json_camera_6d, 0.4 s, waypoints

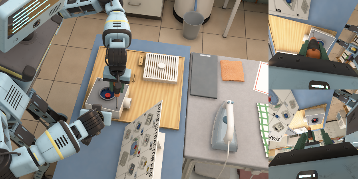R -135 91 1348, 3 -8 100, -99 -11 2, 50. L -75 -2 1519, -5 60 80, -99 -14 5, 32. Base. Camera 1434, 4 -60 -80
{"right": {"position": [-0.135, 0.091, 1.348], "rotation": [-0.107, 0.991, 0.085, -0.994, -0.109, 0.023], "gripper": 0.050}, "left": {"position": [-0.075, -0.002, 1.519], "rotation": [-0.141, 0.787, -0.601, -0.989, -0.140, 0.049], "gripper": 0.032}, "base": [0.000, 0.000, 0.000]}

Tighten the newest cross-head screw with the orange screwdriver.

{"right": {"position": [-0.135, 0.091, 1.348], "rotation": [-0.106, 0.991, 0.085, -0.994, -0.108, 0.024], "gripper": 0.050}, "left": {"position": [-0.076, -0.003, 1.518], "rotation": [0.738, 0.557, -0.381, -0.673, 0.570, -0.472], "gripper": 0.000}, "base": [0.000, 0.000, 0.000]}
